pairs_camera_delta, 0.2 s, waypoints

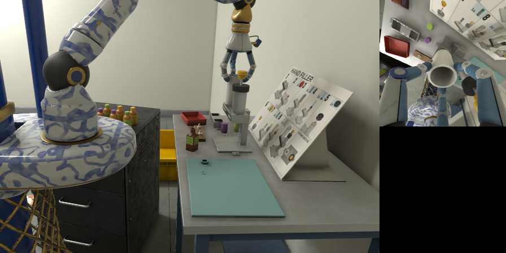R 158 -170 1040, -6 93 35, 9 36 -93, 50, tips 0 -33 146, 28 17 145, -30 16 146. Base. Camera 1234, 5 -94 -35

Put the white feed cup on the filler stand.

position x=+1 y=+0 z=+0 rotation rx=-0.8 ry=+15.4 rz=+5.8 grip=-13 thumb thumb_x=+0 thumb_y=-1 thumb_z=+0 index index_x=+1 index_y=+0 index_z=+0 middle middle_x=+1 middle_y=+0 middle_z=+0 | base forward=+0 left=+0 turn_left=+0.1
